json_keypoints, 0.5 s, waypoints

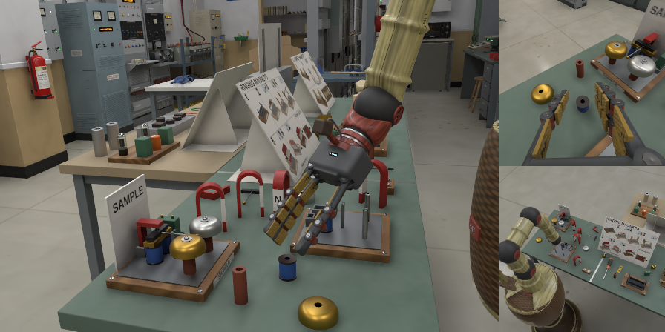R 522 162 74, 50 58 -64, 75 -66 0, 52. Base. Camera 444 798 400, 21 -93 -31, -98 -20 -5
{"arm": {"points": [461.9, 92.0, 150.7, 495.3, 185.0, 73.9, 549.3, 138.1, 73.9]}, "base": [0.0, 0.0, 0.000]}

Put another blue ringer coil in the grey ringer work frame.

{"arm": {"points": [461.2, 90.9, 114.7, 494.6, 183.9, 37.8, 548.6, 136.9, 37.7]}, "base": [0.1, 0.2, 0.000]}
